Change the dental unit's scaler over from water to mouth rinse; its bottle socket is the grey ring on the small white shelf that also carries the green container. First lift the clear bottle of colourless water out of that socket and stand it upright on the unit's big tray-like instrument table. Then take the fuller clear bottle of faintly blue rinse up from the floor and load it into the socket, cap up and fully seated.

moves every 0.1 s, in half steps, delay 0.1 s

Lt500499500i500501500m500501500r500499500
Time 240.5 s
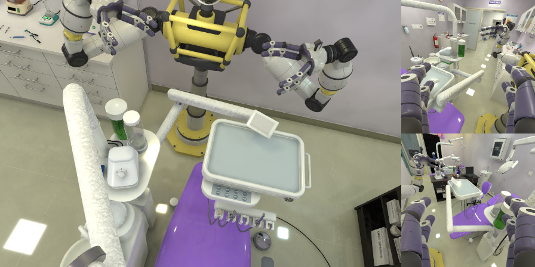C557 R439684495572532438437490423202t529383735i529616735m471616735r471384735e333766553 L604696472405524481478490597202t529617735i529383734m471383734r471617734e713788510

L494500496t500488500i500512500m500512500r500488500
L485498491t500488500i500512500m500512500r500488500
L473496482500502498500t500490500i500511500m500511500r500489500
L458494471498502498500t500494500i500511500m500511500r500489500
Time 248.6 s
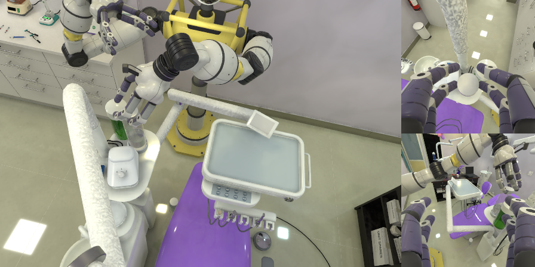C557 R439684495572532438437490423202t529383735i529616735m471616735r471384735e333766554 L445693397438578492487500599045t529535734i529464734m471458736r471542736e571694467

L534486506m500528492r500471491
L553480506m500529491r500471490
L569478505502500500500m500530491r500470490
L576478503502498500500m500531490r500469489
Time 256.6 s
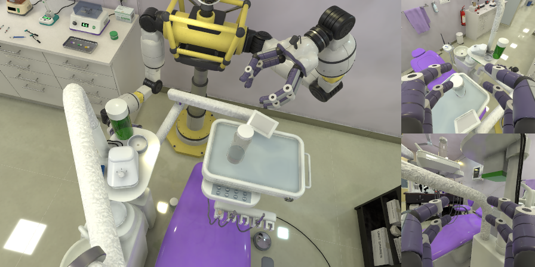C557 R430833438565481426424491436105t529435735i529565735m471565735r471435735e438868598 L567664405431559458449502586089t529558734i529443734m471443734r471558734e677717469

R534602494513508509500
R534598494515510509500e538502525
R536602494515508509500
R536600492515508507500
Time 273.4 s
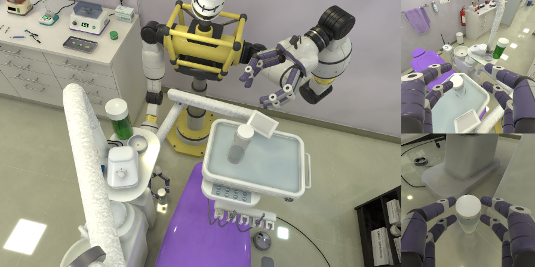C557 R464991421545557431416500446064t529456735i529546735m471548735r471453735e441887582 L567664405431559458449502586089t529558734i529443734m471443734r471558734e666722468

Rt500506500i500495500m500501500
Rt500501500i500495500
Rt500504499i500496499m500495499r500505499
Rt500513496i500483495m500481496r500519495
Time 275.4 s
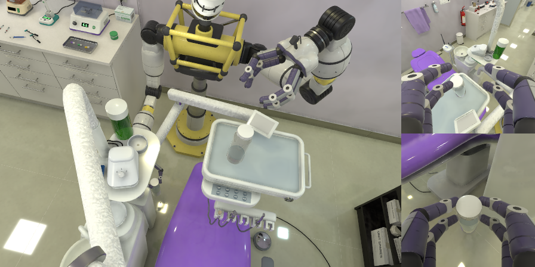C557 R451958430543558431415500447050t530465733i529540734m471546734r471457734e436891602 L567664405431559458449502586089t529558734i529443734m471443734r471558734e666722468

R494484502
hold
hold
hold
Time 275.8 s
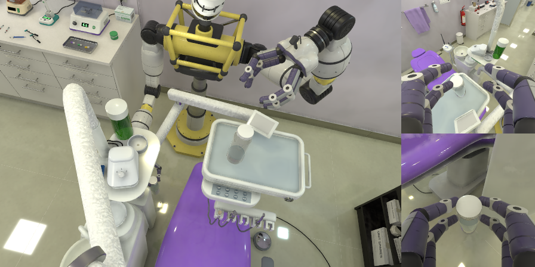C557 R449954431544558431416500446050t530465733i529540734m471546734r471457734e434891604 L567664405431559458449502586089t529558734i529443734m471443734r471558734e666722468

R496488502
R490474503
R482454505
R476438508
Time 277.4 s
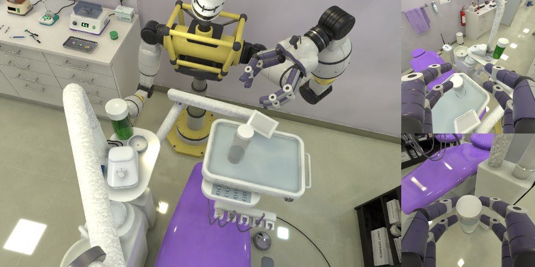C557 R435888440543558431416500446050t530465733i529540734m471546734r471457734e421889602 L567664405431559458449502586089t529558734i529443734m471443734r471558734e666722468

R499388514
R501388514500498500500t500522493i500464487m500463488
R503388514500500500500
R503388516500500498500
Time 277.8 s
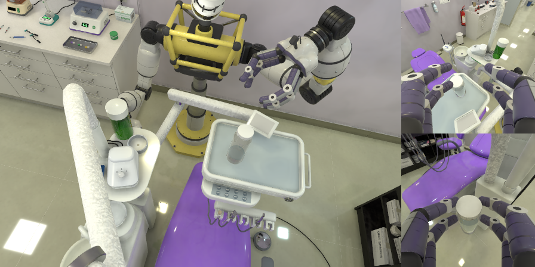C557 R434864443543558431415500447050t530465733i529540734m471546734r471457734e416887594 L567664405431559458449502586089t529558734i529443734m471443734r471558734e666722468

R503388516e479478431
R503386516500500498500
R505388514
R505388514500500500500e419452433
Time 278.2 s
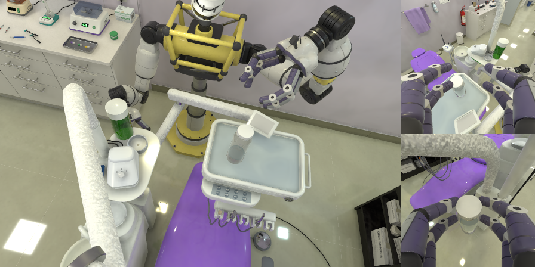C557 R435841447542558430414500449049t530464734i529540734m471546734r471457734e411883580 L567664405431559458449502586089t529558734i529443734m471443734r471558734e666722468

R505386516e366434447
R503386518500500500500e347416454
R505388516e363408455
R507390514e382402452
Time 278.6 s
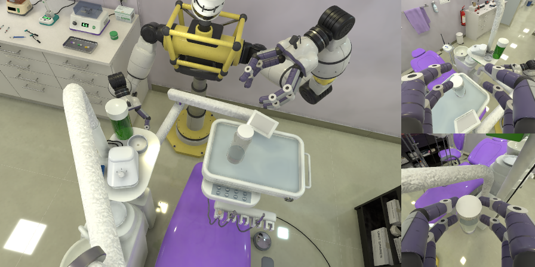C557 R436817450539559429413500451049t530464734i529540734m471546734r471457734e388869567 L566664405431559458449502586089t529558734i529443734m471443734r471558734e666722468

R507390512498498496500e402402449
R507392510e409396454
R509392509498498498500e413386456
R509392509500498498500e433390452
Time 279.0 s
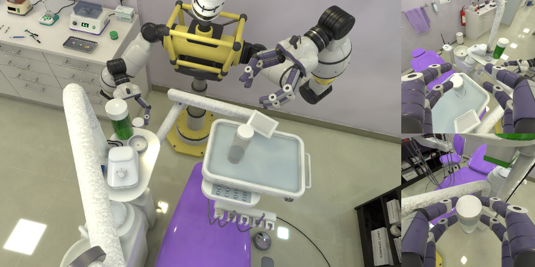C557 R438794453538559429412500452049t530464734i529540734m471546734r471457734e365847555 L566664405431559458449502586089t529558734i529443734m471443734r471558734e666722468

R511388507e466402438
R510390503498498496500
R512392499498500498500
R516390497
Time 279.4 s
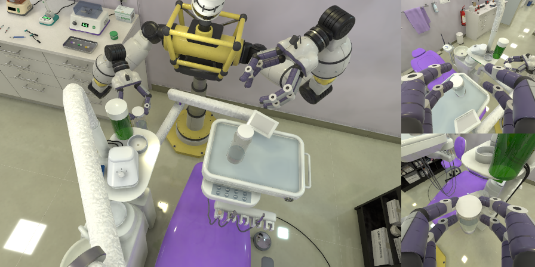C557 R440772455538559429412500453049t530464734i529540734m471546734r471457734e357825542 L567664405431559458449502586089t529558734i529443734m471443734r471558734e666722468

R520394497
R520400495500502498500e500404448
R519400489e489392463
R521404487498502500500e496398466
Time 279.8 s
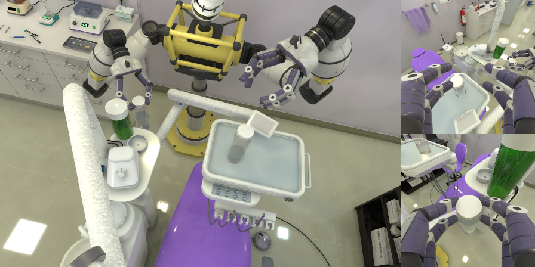C557 R444747453537559429411501454049t530464734i529540734m471546734r471457734e358797525 L567664405431559458449502586089t529558734i529443734m471443734r471558734e666722468

R525406482e492396476
R529408478496502498500e497400480
R530410470e493398490
R536412464496502496500e484386505
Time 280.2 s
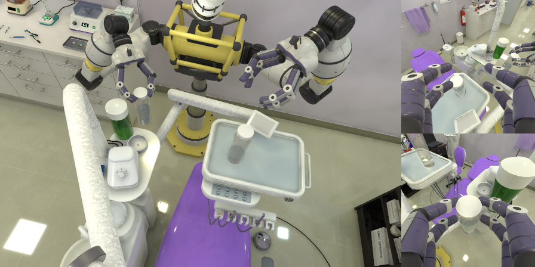C557 R449729450535560429410500456049t530464734i529540734m471546734r471457734e358779520 L567664405431559458449502586089t529558734i529443734m471443734r471558734e666722468

R537420457e490392507 Le500502500
R541424449e504404502
R544428443496500496500e525422486
R544434443496502496500
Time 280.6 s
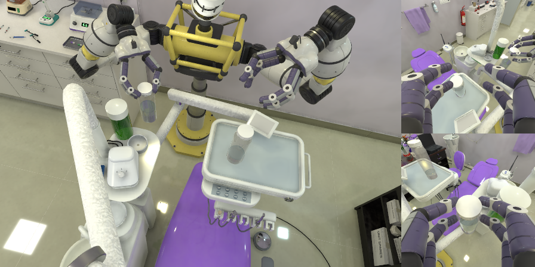C557 R458712440534561428410500457049t530464734i529540734m471546734r471457734e358753520 L567664405431559458449502586089t529558734i529443734m471443734r471558734e666722468

R544436443494502496500
R542436439
R526442436494500498500
R505454431494498498500
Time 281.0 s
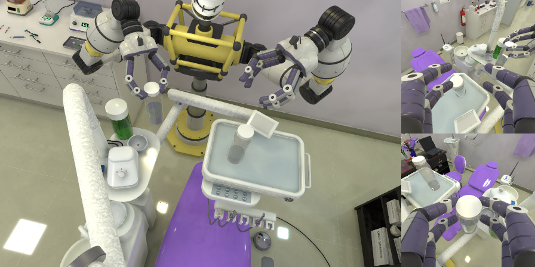C557 R469696425535561429410501457049t530464734i529539734m471546734r471457734e373737511 L566664405431559458449502586089t529558734i529443734m471443734r471558734e666722468

R479474431494494498500
R456490437494490498500
R442504446494488498500
R439512452494488496500
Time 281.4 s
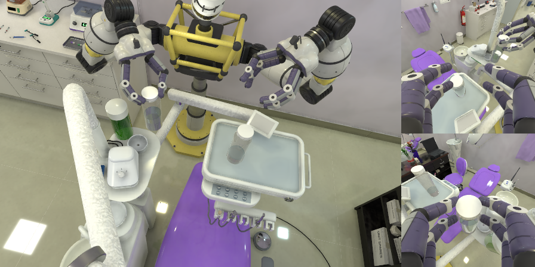C557 R465691413538561431412501453049t530464734i529539734m471546734r471457734e376736510 L567664405431559458449502586089t529558734i529443734m471443734r471558734e666722468

R441516458494490496500
R443520460496490498500
R458524469498488500500e481522509
R470530476498488500500
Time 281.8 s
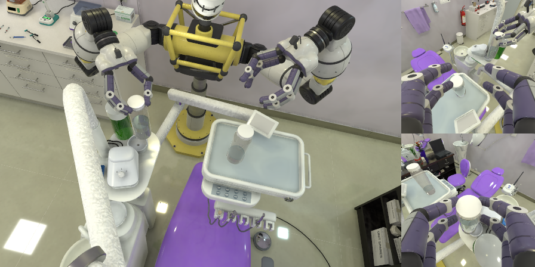C557 R452696403547559434418501443049t530464734i529539734m471546734r471457734e371743511 L567664405431559458449502586089t529558734i529443734m471443734r471558734e666722468

R481532483498490500500
R487530489498490500500
R491528493500492500500
R494524494500494500500
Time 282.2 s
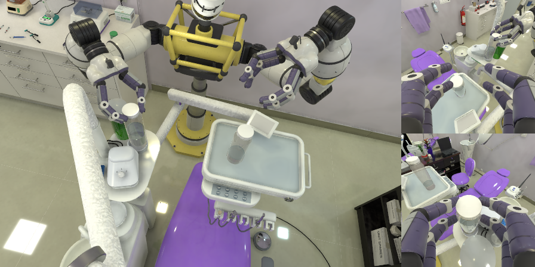C557 R449702400552559438423501436049t530464734i529539734m471546734r471457734e369747512 L567664405431559458449502586089t529558734i529443734m471443734r471558734e666722468

R498514496
hold
R500496502500500500500
hold
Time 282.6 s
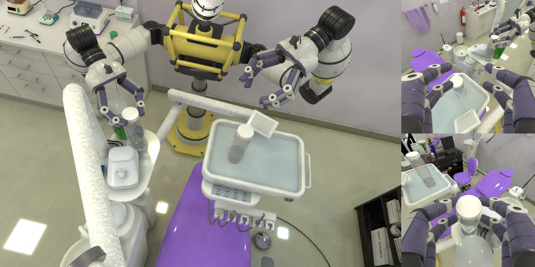C557 R448706399554559440425501434049t530464734i529539734m471546734r471457734e369751512 L566664405431559458449502586089t529558734i529443734m471443734r471558734e666722468

hold
hold
R498502504t500521493
R496508506
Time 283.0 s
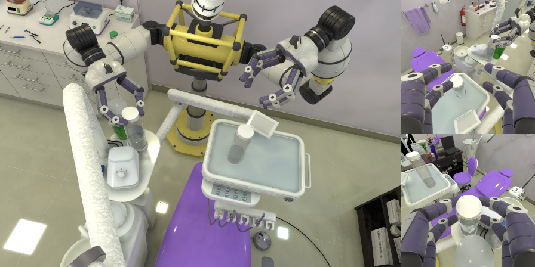C557 R448706399554559440425501434049t530464734i529539734m471546734r471457734e369750512 L567664405431559458449502586089t529558734i529443734m471443734r471558734e666722468

R496514504
R498518502500498500500
R500520502
R500518500
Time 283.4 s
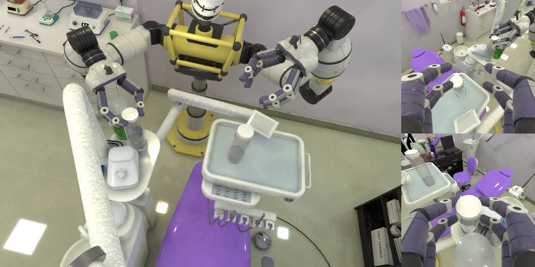C557 R447709400554559440425500434049t530464734i529539734m471546734r471457734e367753512 L567664405431559458449502586089t529558734i529443734m471443734r471558734e666722468

R500516500
R500514502
hold
R498500500
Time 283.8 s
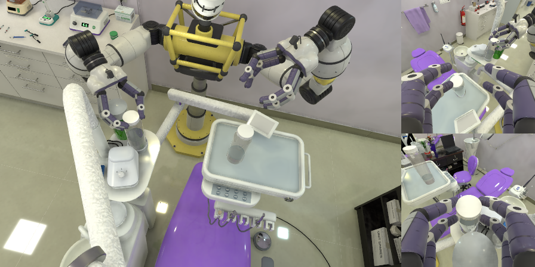C557 R448713400554559440426500433049t530464734i529539734m471546734r471457734e366757513 L567664405431559458449502586089t529558734i529443734m471443734r471558734e666722468

hold
hold
R500502500t500516496i501473492m501472492r501525494
Rt500505499i500491498m500490498r500509499
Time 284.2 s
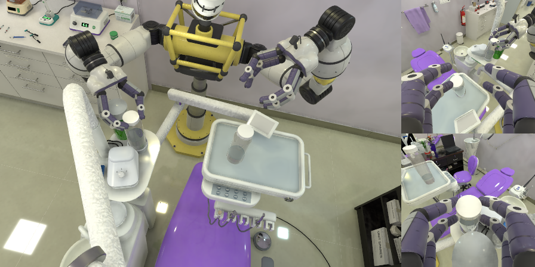C557 R447713400554559440426501433049t530464734i529539734m471546734r471457734e366757513 L567664405431559458449502586089t529558734i529443734m471443734r471558734e666722468

Rt500499500i500501500m500501500r500499500
Rt500498499i500503500m500503500r500498499
Rt500496499i500505500m500505500r500496499
Rt500482500i500515500m500514500r500486500
